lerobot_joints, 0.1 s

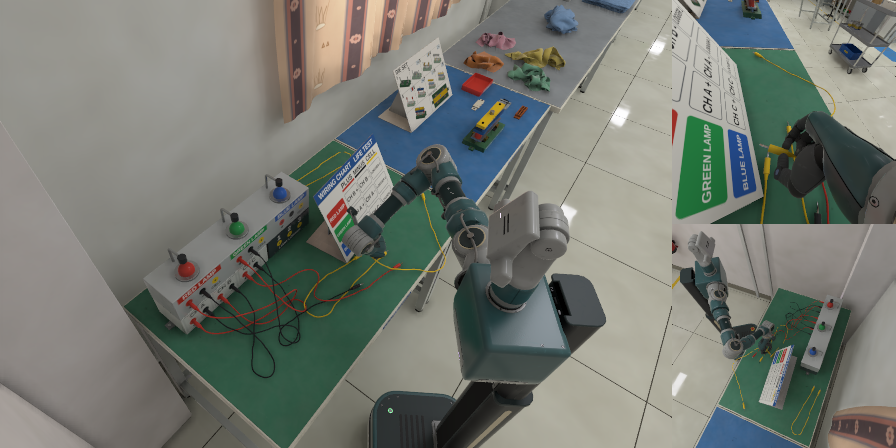R joints 60 83 -95 120 -120 98 31, 293 -444 74, 26 -33 -91, -92 -38 -13, 0, tips 17 36 106, 18 57 108, 7 45 63, -10 43 56, -22 42 51. Torso joints 749. Base. Camera 403 467 1249, 0 -65 -76, -100 -5 5
{"j1.pos": 60.0, "j2.pos": 82.6, "j3.pos": -95.4, "j4.pos": 119.6, "j5.pos": -120.4, "j6.pos": 98.3, "j7.pos": 31.2, "grip.pos": 0, "thumb_x.pos": 17.5, "thumb_y.pos": 35.7, "thumb_z.pos": 106.2, "index_x.pos": 18.4, "index_y.pos": 57.1, "index_z.pos": 108.1, "middle_x.pos": 6.8, "middle_y.pos": 44.7, "middle_z.pos": 62.5, "ring_x.pos": -10.0, "ring_y.pos": 43.0, "ring_z.pos": 55.9, "little_x.pos": -21.6, "little_y.pos": 41.6, "little_z.pos": 51.0, "t1.pos": 749.0, "forward.pos": 0.0, "left.pos": 0.0, "turn_left.pos": 0.0}

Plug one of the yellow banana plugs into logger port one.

{"j1.pos": 66.4, "j2.pos": 78.6, "j3.pos": -99.0, "j4.pos": 119.9, "j5.pos": -120.9, "j6.pos": 96.3, "j7.pos": 30.6, "grip.pos": 1, "thumb_x.pos": 17.8, "thumb_y.pos": 40.0, "thumb_z.pos": 104.1, "index_x.pos": 18.9, "index_y.pos": 52.2, "index_z.pos": 105.9, "middle_x.pos": 6.8, "middle_y.pos": 44.4, "middle_z.pos": 63.2, "ring_x.pos": -10.1, "ring_y.pos": 43.3, "ring_z.pos": 55.6, "little_x.pos": -21.3, "little_y.pos": 41.7, "little_z.pos": 51.7, "t1.pos": 747.8, "forward.pos": 0.1, "left.pos": -0.1, "turn_left.pos": 0.0}
